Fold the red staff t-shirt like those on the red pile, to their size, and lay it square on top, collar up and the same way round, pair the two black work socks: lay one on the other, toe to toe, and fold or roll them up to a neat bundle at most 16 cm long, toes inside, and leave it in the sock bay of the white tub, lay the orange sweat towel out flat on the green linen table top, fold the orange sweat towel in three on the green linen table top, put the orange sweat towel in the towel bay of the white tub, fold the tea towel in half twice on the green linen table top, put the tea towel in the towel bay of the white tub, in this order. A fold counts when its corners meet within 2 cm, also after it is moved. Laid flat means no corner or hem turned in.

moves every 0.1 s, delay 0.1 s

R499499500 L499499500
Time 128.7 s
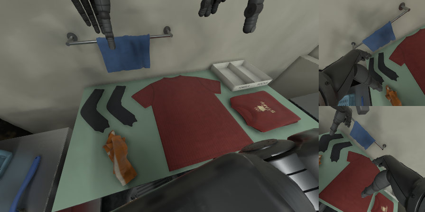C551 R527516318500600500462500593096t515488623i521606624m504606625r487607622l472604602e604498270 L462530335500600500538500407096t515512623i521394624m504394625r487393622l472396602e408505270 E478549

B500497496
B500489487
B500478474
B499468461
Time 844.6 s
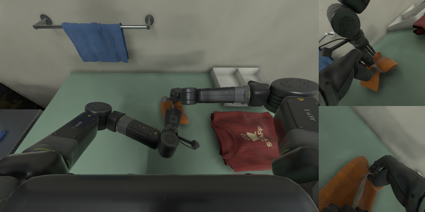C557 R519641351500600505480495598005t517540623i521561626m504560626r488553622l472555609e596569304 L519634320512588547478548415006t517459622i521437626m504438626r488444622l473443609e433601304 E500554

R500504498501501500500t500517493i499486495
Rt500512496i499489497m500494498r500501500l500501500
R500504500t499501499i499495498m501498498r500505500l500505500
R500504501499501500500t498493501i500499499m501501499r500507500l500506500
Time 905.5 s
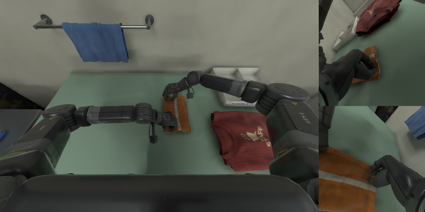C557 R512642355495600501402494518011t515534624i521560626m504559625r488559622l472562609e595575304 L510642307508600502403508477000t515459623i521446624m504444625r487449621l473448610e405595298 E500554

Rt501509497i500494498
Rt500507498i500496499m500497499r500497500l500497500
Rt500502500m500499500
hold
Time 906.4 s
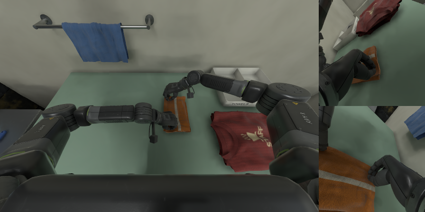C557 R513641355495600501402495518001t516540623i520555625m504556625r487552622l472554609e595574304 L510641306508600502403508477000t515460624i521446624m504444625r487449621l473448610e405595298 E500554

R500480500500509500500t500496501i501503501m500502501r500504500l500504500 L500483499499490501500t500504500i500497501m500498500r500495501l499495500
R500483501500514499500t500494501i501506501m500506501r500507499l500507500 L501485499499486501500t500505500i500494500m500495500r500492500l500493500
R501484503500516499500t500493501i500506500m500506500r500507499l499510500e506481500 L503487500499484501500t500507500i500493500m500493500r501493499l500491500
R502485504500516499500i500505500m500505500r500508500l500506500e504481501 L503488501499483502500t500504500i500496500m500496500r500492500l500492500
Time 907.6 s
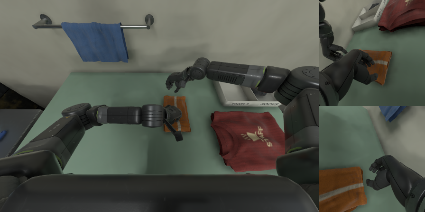C557 R517625363499600502424498565031t515524624i521570625m504570625r487570622l472572610e599559304 L514628309502600501430502429032t515477624i521429625m504429625r487429621l472427610e419599301 E500554

R507495514499515499500i500503500r500503500l500503500 L508497505499485501500t500504500i500496500m500496500l500496500
R506496512500512499500t500497500i500503500m500502500r500503500l500503500 L507498504500487501500t500503500m500497500r500497500
R504498509500508499500 L504498503500491501500
R502499505500505500500i500501500m500501500 L502499501500495501500r500499500
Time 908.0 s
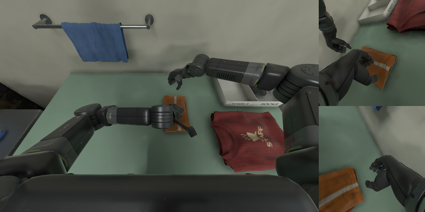C557 R520623369500600500438500579040t515520624i521574625m504574625r487575622l472577610e597558305 L517627311501600500445500416042t515481624i521425625m504425625r487424621l472422610e428601302 E500554

hold
hold
hold
R500499498500498499500t500499500m500501500
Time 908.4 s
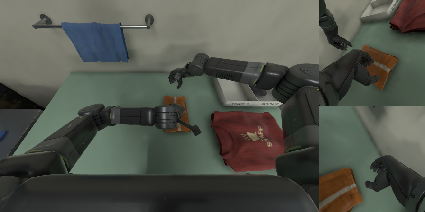C557 R520623370500600500442500581041t515519624i521575625m504575625r487576622l472578610e597558305 L518627311500600500449499414043t515482624i521424625m504424625r487423621l472422610e430602302 E500554

R500499498500497499500t500497500i500502500m500503500r500502500l500503500
R500499497501495500500
R500499496501492500500i500502500r500502500
R500500494500490500500t500497500i500503500m500503500r500503500l500503500e502497499
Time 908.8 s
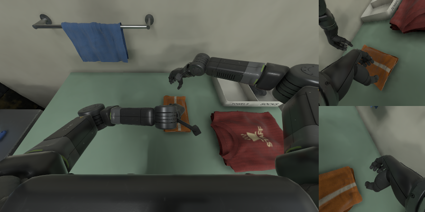C557 R521623370500600501439500579046t515517624i521577625m504578625r487577622l472580610e597558305 L518627311500600500449499414043t515482624i521424625m504424625r487423621l472422610e430602302 E500554

R500500494499489499500m500502500l500502500
R500501494499489499500t500495500i500505500m500504500r500505500l500504500
R500501495500489500500t501498500i500502500m500502500r500502500l500502500
R500502495500488500500t501495500i500505500m500505500r500505500l500504500
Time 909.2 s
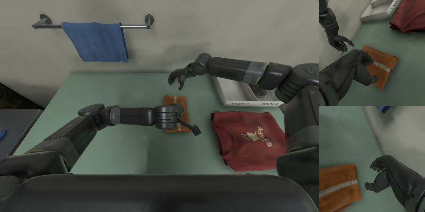C557 R521624368501600500427501569054t514513624i521581625m504581625r487582622l472584610e598558304 L518627311500600500449499414043t515482624i521424625m504424625r487423621l472422610e430602302 E500554

R500503495500488500500t500498500i500502500m500502500r500502500l500502500
R499504495500489499500t500495500i500505500m500505500r500505500l501502500
R500504495500489499500t500498500i500502500m500502500r500502500l501501500
R499504495500489500500t500494500i500505500m500505500r500505500l500505499
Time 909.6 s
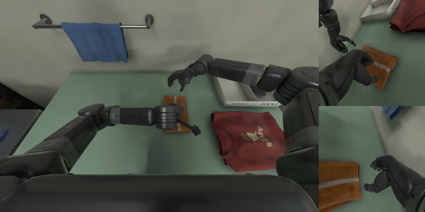C557 R521626366501600500418501557062t515509624i521585625m504586625r487586622l472587610e598560304 L517627311500600500449499414043t515482624i521424625m504424625r487423621l472422610e430602302 E500554

R499505495500488500500t500498500i500502500m500502500r500502500l500503499
R500506496499489500500t500494500i500505500m500505500r500505500l500505498
R500506496499489499500t500498500i500502500m500502500r500502500l500503499
R499507496500489500500t500494500i500506500m500506500r500506500l499506498
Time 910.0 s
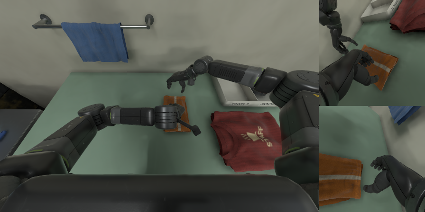C557 R521628365501600500410501544071t515504624i521590626m504590625r487590622l473591609e598563304 L517627311500600500449499414043t515482624i521424625m504424625r487423621l472422610e430602302 E500554

R499508495500488500500t500497500i500503500m500503500r500503500l499503499
R499508496500488500500t500495500i500505500m500505500r500505500l500505498
R499509496500489499500
R499513497
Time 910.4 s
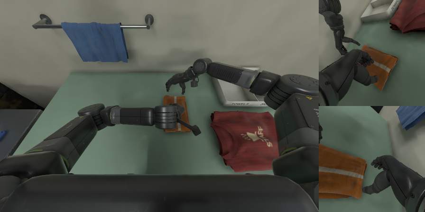C557 R521631364502600500404502529082t515498624i521595626m504595626r487596622l472596606e597566304 L517627311500600500449499414043t515482624i521424625m504424625r487423621l472422610e430602302 E500554

R499516497t500499500m500501500e496506501
R499514498500500500500
R499510498
R500506498
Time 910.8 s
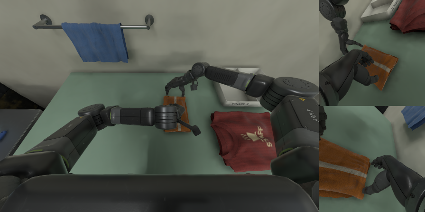C557 R521637363502600500403502525085t515497624i521596626m504596626r487597622l472598606e595569305 L518627311500600500449500414043t515482624i521424625m504424625r487423621l472422610e430602302 E500554

hold
hold
hold
R498502499t500501500l500499500
R497506499500501500500i500499500m500499500
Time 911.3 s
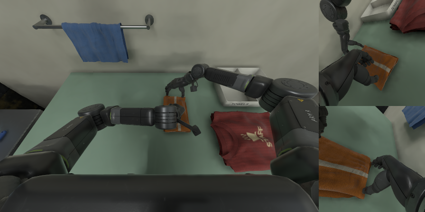C557 R522638363502600500403502525085t515497624i521596626m504596626r487597622l472598606e595570304 L517627311500600500449499414043t515482624i521424625m504424625r487423621l472422610e430602302 E500554

R497509498
R498508499
R499506499
R499504499
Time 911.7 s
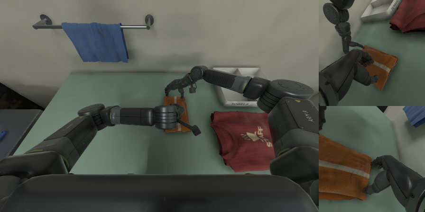C557 R521641363502600500403502526083t515498624i521595626m504596626r487597622l472597606e594572304 L517627311500600500449499414043t515482624i521424625m504424625r487423621l472422610e430602302 E500554

hold
Rt500499500i500502500m500502500r500501500l500502500
R500501499500499500500t501499500i500503500
R501501499500497500500t501497500i500504500m500503500r500502500l500502499
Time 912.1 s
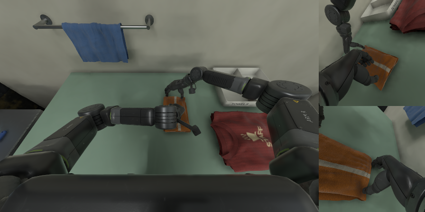C557 R521642363502600500403502526084t515497624i521596626m504597626r487597622l472598605e594572305 L518627312500600500449500414043t515482624i521424625m504424625r487423621l472422610e430602302 E500554

R502501499500496500500t501496500i500505499r500503500
R502501499t500495500i500505499m500502500l500502499
R502501500500497500500t499494499i500505499m500503500r500503500
R502501500500497500500t499494499i500505500m500502500
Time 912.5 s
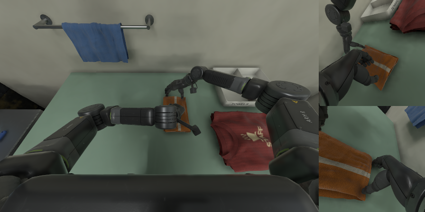C557 R522642363502600500403502523090t516495625i521600625m504599626r487600622l472600604e594573305 L518627312500600500449499414043t515482624i521424625m504424625r487423621l472422610e430602302 E500554

hold
R501500499t498495499i500501500
R501497498
R501493498t499504501i500499500r500496500
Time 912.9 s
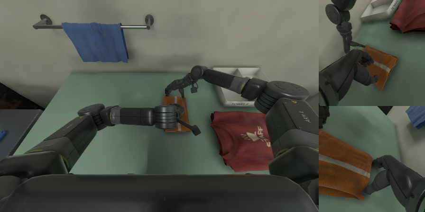C557 R522642363502600500402502520096t515490624i521604625m504601626r487602622l472601604e593573305 L518627312500600500449499414043t515482624i521424625m504424625r487423621l472422610e430602302 E500554

R500486499t500511503i500496502m500498500l500497502
R499481499500501500500t501519503i500492502m500496500
R499479500501506500500t501527502i500487503m500493500
R499482500501510500500t501522500i500490502m500494500r500499500e508485499
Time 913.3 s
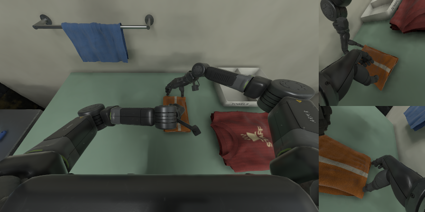C557 R522637363502600500402502521077t515505627i521596627m504598626r487598622l472598606e594571304 L517627311500600500449499414043t515482624i521424625m504424625r487423621l472422610e430602302 E500554

R499484500500512500500t500486498i500510498m500499500
R499485501500512500500t499482498i500508497m500499500r500496500l500498501
R499486502500512501500t499483498i500505498l500497501
R498487502501512501500t500502500i500504499m500497500l500498501
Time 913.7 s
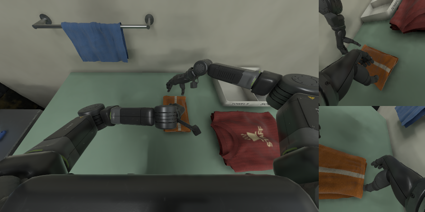C557 R522632363502600500406502534076t515504626i521595627m504594626r487596622l472597606e597566304 L518627311500600500449499414043t515482624i521424625m504424625r487423621l472422610e430602302 E500554

R498488502500512500500t500497499i501509498m500498500
R498488503500512500500t500502499i501504498m500495500r500496500l500496502
R499489504500512500500t500504499i500496499l500497501
R499491504501512500500t500503499i500492499m500495500r500496500l500496501 L499499499
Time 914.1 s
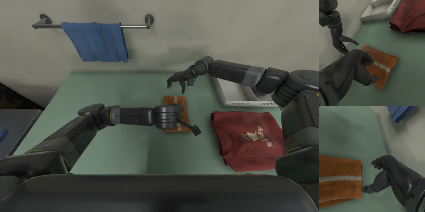C557 R522627365501600500414501551077t515502625i521597626m504590626r487592622l472593608e599562303 L518627311500600500449500414043t515482624i521424625m504424625r487423621l472422610e430602302 E500554

R498491504501512500500t500503500i500492499m500496500r500496500l500495501
R497492504500512500500t500504500i500491500m500495500r500496500l500493501e498490502
R498493505500512500500t500505500i500496500m500496500r500496500e498491502
R498494506500512500500i500496500m500495500r500495500l500496500e496493503
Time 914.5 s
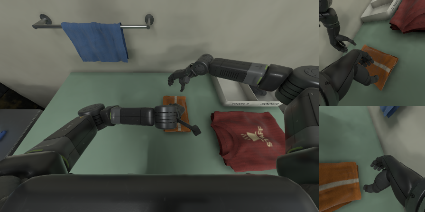C557 R522625367501600500422500563065t515506625i521587626m504585626r487587622l472587609e599559304 L517627311500600500449499414043t515482624i521424625m504424625r487423621l472422610e430602302 E500554

R498496506501512500500t500504500i500496500r500495500l500498500e496496503
R497497506501511501500t500504500i500496500m500497500r500495500l500498500e496497503
R497498504500508501500t500504500i500496500
R498498503500505500500t500506500m500497500
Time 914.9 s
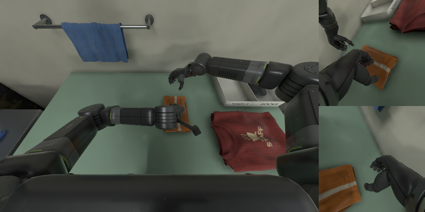C557 R521623370500600501434499575054t515512624i521581626m504580626r487581622l472582609e598557305 L517627311500600500449499414043t515482624i521424625m504424625r487423621l472422610e430602302 E500554

Rt501513499i500493499m500496499
Rt500501500i500498500m500500499
Ri500501500m500502500
Rt499494500
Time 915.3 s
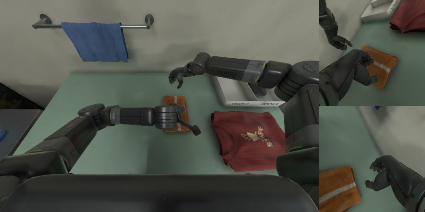C557 R521623370500600501436500577044t515519624i521577625m504578625r487580622l472582609e597556305 L518627311500600500449499414043t515482624i521424625m504424625r487423621l472422610e430602302 E500554

hold
R498499498t500499500
R495499496499498499500 L499500498
R490500493498495497500t500501500i500499500m500499500r500499500l500499500 L499500496501500499500
R484500490498492495500 L500501493502500499500
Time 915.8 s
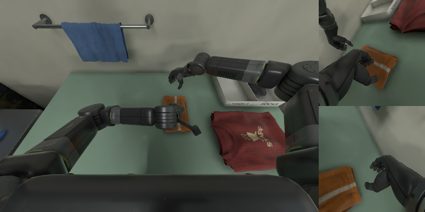C557 R520623370501600500436500577050t515515624i521579625m504579625r487580622l472582609e597556305 L518627311500600500449500414043t515482624i521424625m504424625r487423621l472422610e430602302 E500554

R480500487497489494500t500502500r500498500l500498500 L500502491502500499500
R478501486496488493500t501508500i500496500m500498500 L500503490502500499500
R479502486496487493500t500501500i500499500m500499500r500498500l500498500 L500503490502500498500
R479503486496486493500t500507499i500496499m500497499 L500503490502500498500
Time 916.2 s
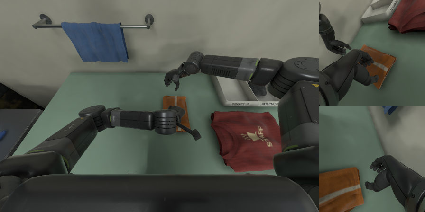C557 R514624366508600497427508567045t515517624i521577625m504578625r487578622l472580609e591556309 L518628309501600502449502414043t515482624i521424625m504424625r487423621l472422610e430603301 E500554

R482504488496486493500t500499500i500499500m500498500r500498500l500498500 L500502491502500499500
R483505488496486493500t500503500i500498500m500499500 L500502491502500499500
R485506490496487493500t500499500m500499500r500497500l500498500 L501502493
R486507490496487492500t500503500l500498500 L500502494501500499500
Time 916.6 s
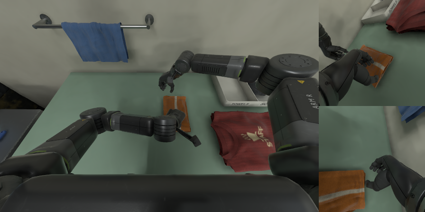C557 R508626361518598494417519552040t515521624i521575625m504576625r487576622l472578609e584556312 L518629306503600505449506414043t515482624i521424625m504424625r487423621l472422610e430605300 E500554

R489507492496487492500t500508499i500496500m500498500r500498500l500498500
R490509492496486493500t500499500i500499500m500501500l500498500e478501507
R492509494496486493500t500504500i500496500m500498500r500498500l500498500 L500499499
R494510495496487493500t500497500i500500501
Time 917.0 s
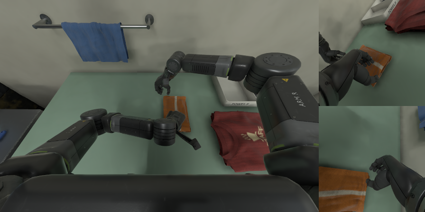C557 R504629358529595493411530535033t515525624i521572625m504574625r487574622l472576609e576557315 L519630304504600506449507414043t515482624i521424625m504424625r487423621l472422610e430606299 E500554

R495511496496487493500t500501500i500499500m500500501r500498500l500498500
R496513496496488493500t500506499i500496499m500498500
R498515498498490494500t500499501i500500499m500497500
R501518499499495497500i500501500
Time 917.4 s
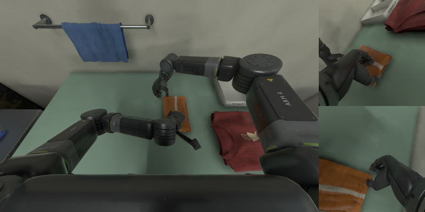C557 R502634356539592494410540517031t515526624i521569625m504574625r487572622l472574609e567559317 L519630304504600506449507414043t515482624i521424625m504424625r487423621l472422610e430606299 E500554

R503518499
R503513499t500498500
R502507499500500499500t500502499r500498500l500498500
R502503499500500496500t500507499i500498500m500499500
